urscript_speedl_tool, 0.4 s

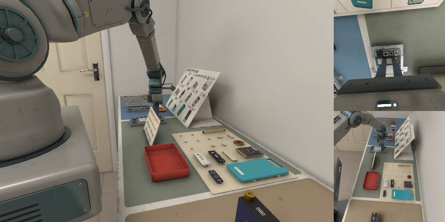R -53 288 867, 0 100 1, 26 1 -96, 18. Base. Camera 323, 0 29 96, 100 -1 0

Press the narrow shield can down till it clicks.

speedl(in_tool([-0.001, 0.001, -0.004, 0.00, 0.00, 0.00]), a=5)
rq_move(214)
set_base([0.000, 0.000, 0.000])
